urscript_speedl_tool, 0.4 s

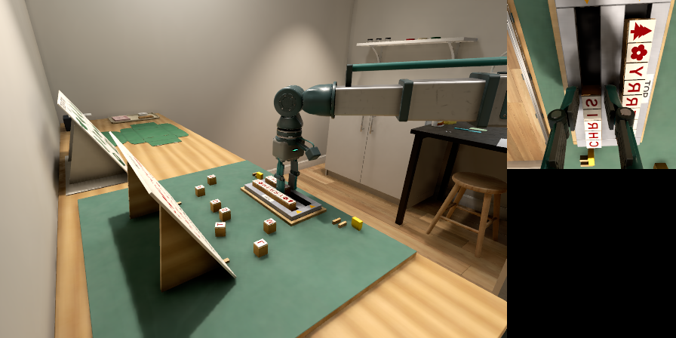R 89 320 662, 0 100 0, -84 0 -55, 29. Base. Camera 370, 0 38 93, 100 1 0

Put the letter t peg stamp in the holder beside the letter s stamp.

speedl(in_tool([0.000, 0.001, -0.039, 0.00, 0.00, 0.00]), a=5)
rq_move(170)
set_base([0.000, 0.000, 0.000])
